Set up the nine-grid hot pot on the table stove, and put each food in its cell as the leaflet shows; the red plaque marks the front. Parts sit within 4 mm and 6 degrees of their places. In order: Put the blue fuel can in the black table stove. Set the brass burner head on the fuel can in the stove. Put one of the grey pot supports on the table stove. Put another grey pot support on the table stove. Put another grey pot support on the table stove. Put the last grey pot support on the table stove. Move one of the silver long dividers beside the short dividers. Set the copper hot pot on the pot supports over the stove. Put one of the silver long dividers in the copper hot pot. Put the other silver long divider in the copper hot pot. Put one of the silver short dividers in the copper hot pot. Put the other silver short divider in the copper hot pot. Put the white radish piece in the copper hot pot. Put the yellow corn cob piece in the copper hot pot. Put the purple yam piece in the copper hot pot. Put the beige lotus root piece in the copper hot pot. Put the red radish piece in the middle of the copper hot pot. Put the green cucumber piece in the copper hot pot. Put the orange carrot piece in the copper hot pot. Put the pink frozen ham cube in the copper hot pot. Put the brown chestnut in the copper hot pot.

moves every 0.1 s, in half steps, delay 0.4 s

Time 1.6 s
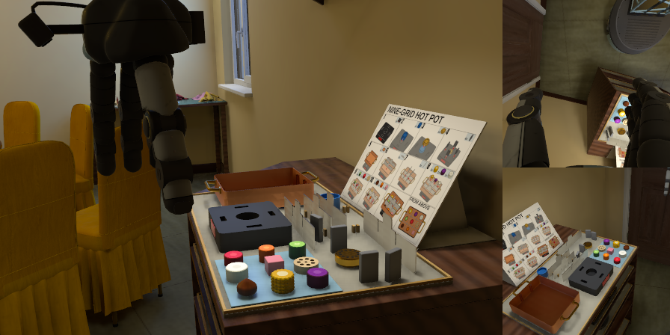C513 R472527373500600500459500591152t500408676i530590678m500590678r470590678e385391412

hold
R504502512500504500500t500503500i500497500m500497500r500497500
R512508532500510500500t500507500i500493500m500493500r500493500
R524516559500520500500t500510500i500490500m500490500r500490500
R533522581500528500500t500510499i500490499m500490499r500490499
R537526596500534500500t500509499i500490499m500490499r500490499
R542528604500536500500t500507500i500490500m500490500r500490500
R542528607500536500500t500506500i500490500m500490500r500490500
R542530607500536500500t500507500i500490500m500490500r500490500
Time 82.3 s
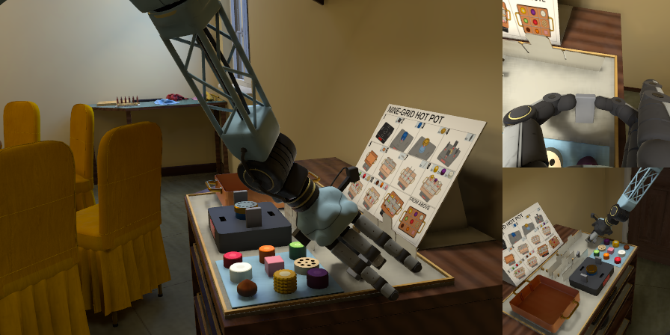C513 R550594466572567519528497404029t500472657i530605672m500524660r470605672e451456404

R491498496509500475500
R494500498
R497500501
R499498502501500498500
hold
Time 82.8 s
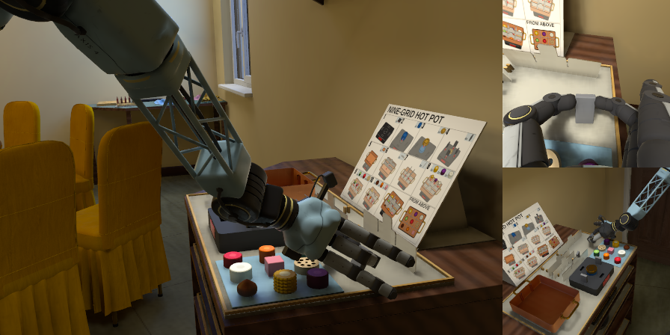C513 R548593465584550523528498404029t500472657i530605672m500524660r470605672e444475384

hold
hold
R497500498
R495502497
R492500497
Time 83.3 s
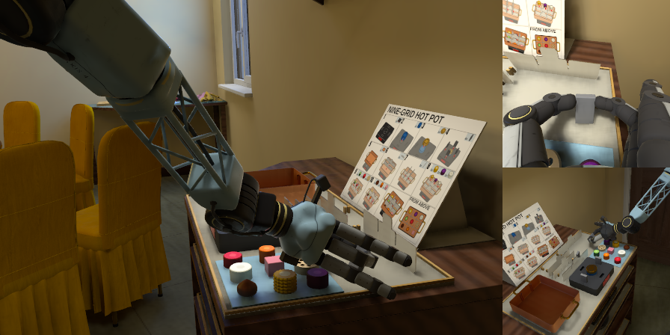C513 R548593465585547524527499404029t500472657i530605672m500524660r470605672e443478382

R489498498
R487498498
R489498498
R493500500
hold
hold
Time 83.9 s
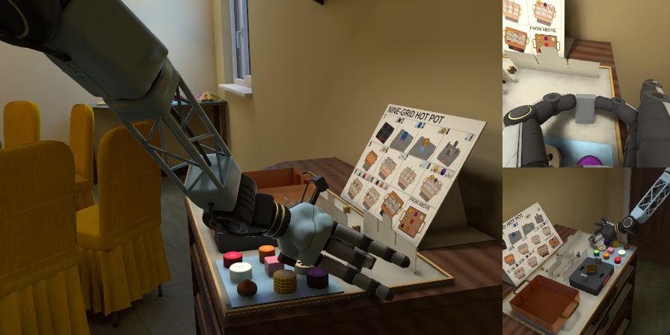C513 R546593464585547524527499404029t500472657i530605672m500524660r470605672e442478381

hold
R500498500
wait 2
Re494510491
Re483528475
Re477542466
Re475546465
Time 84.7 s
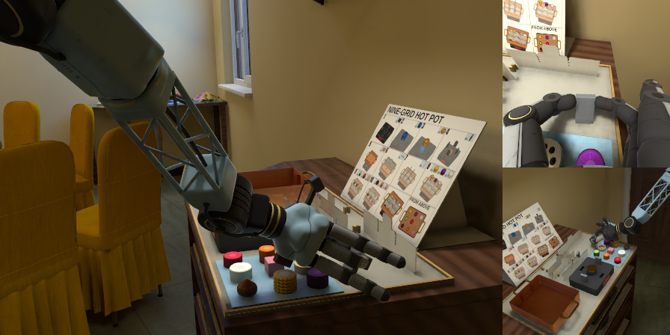C513 R545593464585547524527499404029t500472657i530605672m500524660r470605672e442478381

Re476550467
Re473552465
Re473550468
R500498500e474548471
Re473554472
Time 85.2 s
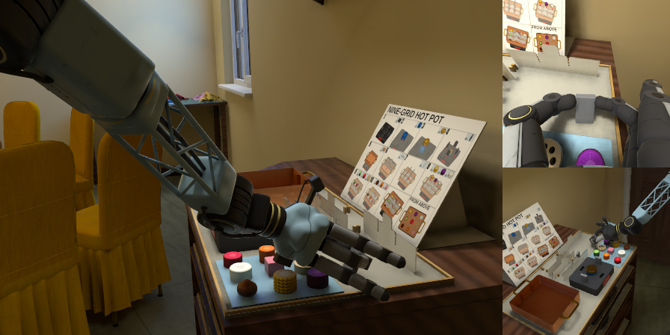C513 R545593464585547524527499404029t500472657i530605672m500524660r470605672e437487374

Re473554475
Re474554478
Re474554481
Re473558482
Re474558485
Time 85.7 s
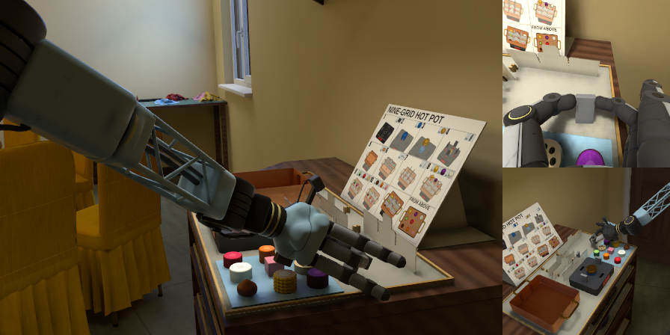C513 R545593464585547524527499404029t500472657i530605672m500524660r470605672e430500367

Re474558488
Re471556486
R500498500e472558489
Re472558491
R500498500501496498500e477544495
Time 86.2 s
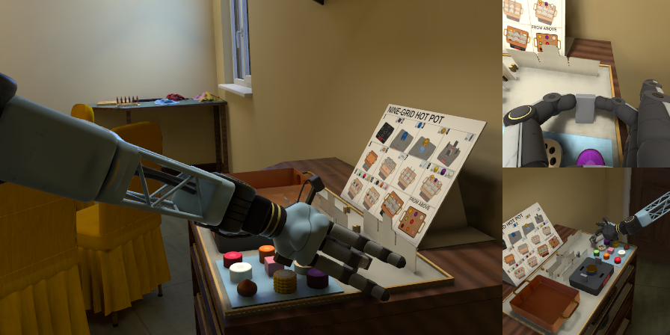C513 R545593464585547524527499404029t500472657i530605672m500524660r470605672e424514363

R500496500501492498500e484512492
R502492497500488500500e492482490
R501490498500484500500
R501490498500482500500
R499490497500480500500
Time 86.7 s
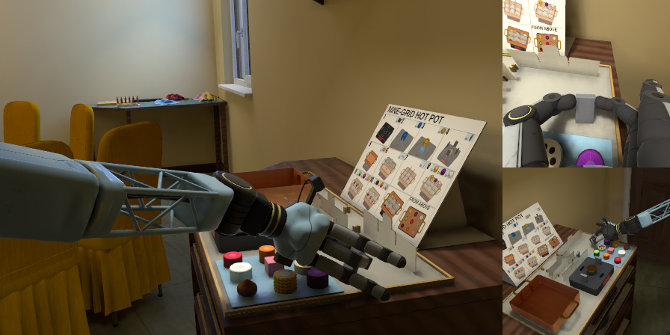C513 R545593464585547525529499404029t500472657i530605672m500524660r470605672e418525361

R499492497500478500500
R501496496500478500500
R501500496501476498500
R501498496504476493500
R497498493507474490500
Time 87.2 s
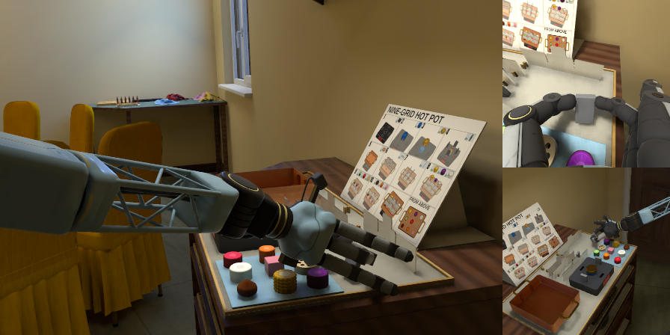C513 R545591464579547539545499411029t500472657i530605672m500524660r470605672e417516358

R497498491509474489500
R497498491509472489500
R497498491511472490500
R497498491512472489500
R498500489512474489500
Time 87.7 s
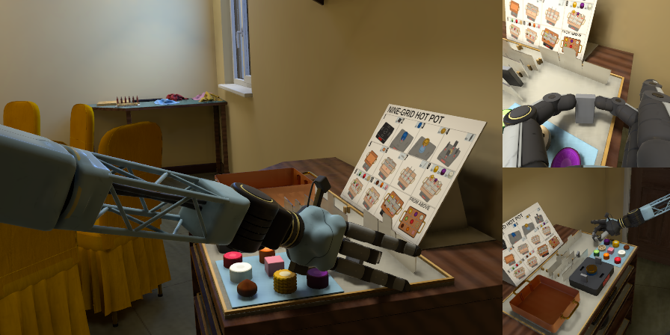C513 R545590463571540557563499422029t500472657i530605672m500524660r470605672e414517356

R497502491511474490500
R499498490513474492500
R499498490513472492500
R500500488513474492500
R499500490512478493500
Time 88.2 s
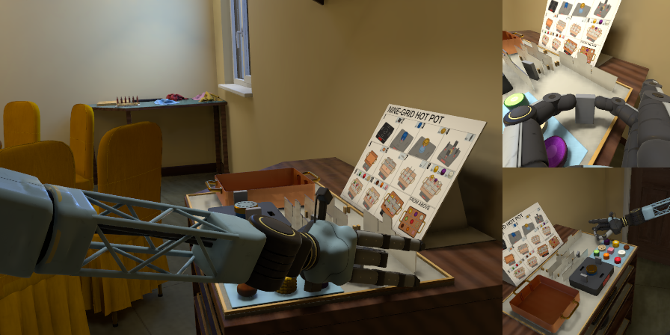C513 R544590461560529575578499438029t500472657i530605672m500524660r470605672e410527356

R499500490513482494500
R499500494513488494500
R499504494512494496500e502522511
R498504496509500497500
R499504494509500497500
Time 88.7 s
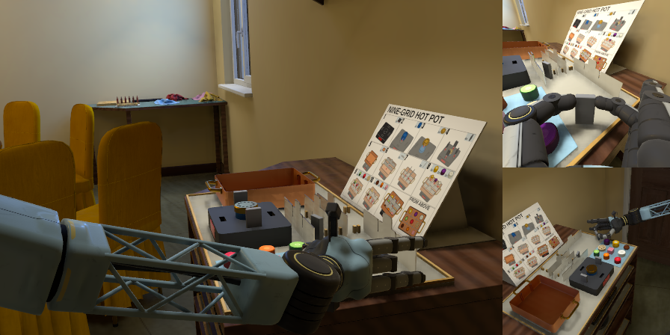C513 R543590459543517588590499456029t500472657i530605672m500524660r470605672e414535360

R498504496509500497500
R498502499508500496500
R498502499
R498500499503500499500
R500500500
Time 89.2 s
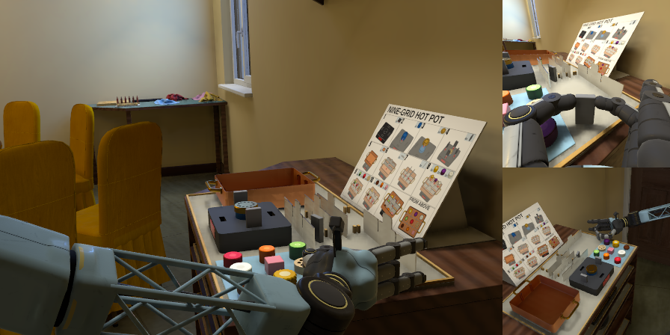C513 R543591457540507591592499460029t500472657i530605672m500524660r470605672e413542363

hold
hold
hold
R500502500
R500504500
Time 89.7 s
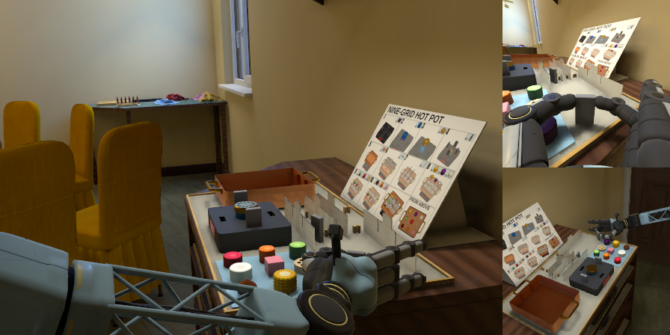C513 R543591457540503591591499460029t500472657i530605672m500524660r470605672e413544364

R500506500
R500504500
hold
R500500500
hold
hold
